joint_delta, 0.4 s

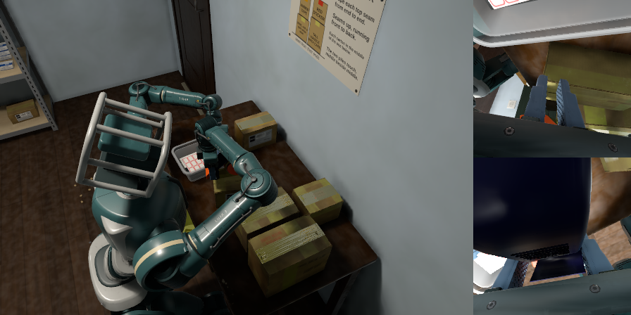R joints 112 -7 -89 94 -69 87 -62, 300 124 934, 1 0 -100, -30 -95 0, 58. L joints 98 72 -93 116 -55 81 111, 348 218 896, -22 -50 -84, 93 -38 -1, 14. Torso joints 261. Base. Camera 43 -683 1895, 28 63 -73, 91 -42 -2

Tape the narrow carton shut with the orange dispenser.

R467486460533460455534490 B500500500
